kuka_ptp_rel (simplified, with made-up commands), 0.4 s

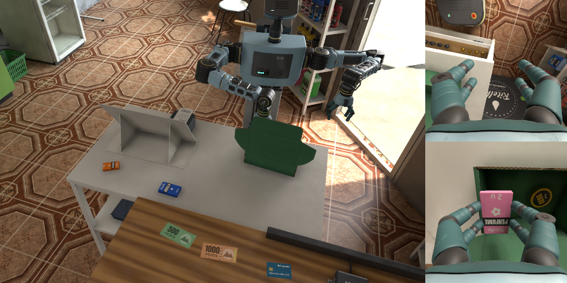R joints 99 22 -100 95 98 -83 -4, 452 -35 972, -1 -2 -100, 24 97 -2, 44, tips 19 -30 131, 19 31 131, -19 30 131, -19 -30 131. L joints 87 99 -76 138 98 -96 -50, 309 344 1017, 0 0 -100, -1 100 0, 72, tips 19 44 131, 19 -44 131, -19 -44 131, -19 44 131. Torso joints 703. Base. Camera 1638 -147 2022, -73 -7 -68, -11 99 2

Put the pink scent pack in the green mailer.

R: PTP_REL {A1 -6.42, A2 -5.48, A3 -4.47, A4 -6.41, A5 -4.57, A6 6.26, A7 0.12}
R: GRIP(29.4)
L: PTP_REL {A1 0.01, A2 -0.05, A3 0.02, A4 0.09, A5 0.01, A6 -0.03, A7 0.14}
L: GRIP(72.5)
